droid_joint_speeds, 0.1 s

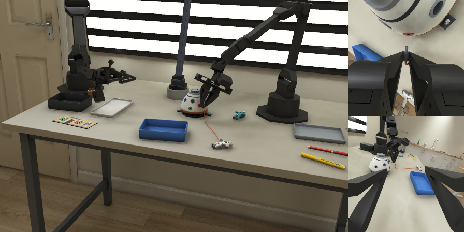R joints 34 12 134 118 70 11, 300 -106 153, 1 100 -4, 95 1 32, 66. L joints 61 -7 135 -12 27 100, 246 177 64, 29 -32 -90, -43 80 -42, 8. Camera 1594 471 542, -89 -27 -36, -30 95 3

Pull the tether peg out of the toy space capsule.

[0.00, 0.00, 0.00, 0.00, 0.00, 0.00, 0.00, -0.19, 0.28, -0.38, 0.12, 0.05, -0.02, 0.95]
